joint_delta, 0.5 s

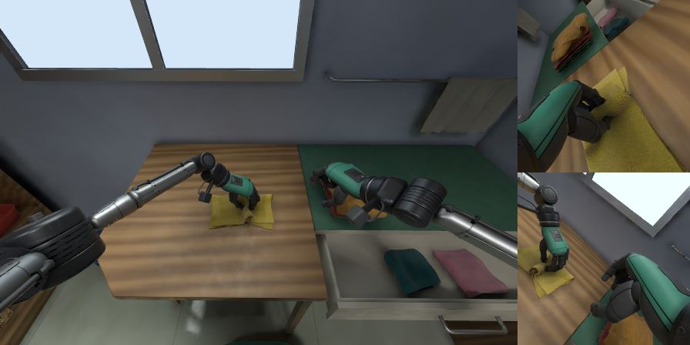R joints 11 65 -27 131 35 -38 36, 450 -156 969, 30 24 -92, 85 38 37, 28, tips 15 17 124, 15 77 126, 6 44 74, -10 40 66, -21 39 60. L joints 56 22 -67 58 94 -59 -70, 528 48 798, 0 -3 -100, -4 100 -3, 8, tips 16 -43 120, 21 -64 124, 4 -67 124, -12 -65 121, -28 -67 109. Torso joints 316. Base. Head 0 41. Camera 108 -1 1375, 71 0 -70, 0 -100 0

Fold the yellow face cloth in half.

R503498498498501498498500t500500500i500500500m500500500r500500500l501500499 L497503502490502496488492t502479490i499518494m500509498r500504500l500504500 B500500500 E500500
